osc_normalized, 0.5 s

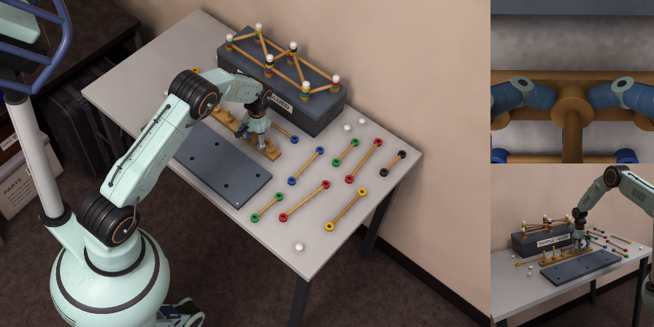R 579 55 22, 0 0 -100, 46 89 0, 29, tips 0 -22 133, 20 11 134, -20 11 134. Base. Camera -245 -716 1576, 39 39 -83, 70 -71 -1

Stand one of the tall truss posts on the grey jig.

[0.000, 0.000, 0.036, 0.000, 0.000, 0.000, 0.81, 0.000, 0.097, -0.071, -0.122, -0.067, -0.109, 0.122, -0.067, -0.110, 0.000, 0.000, 0.000]
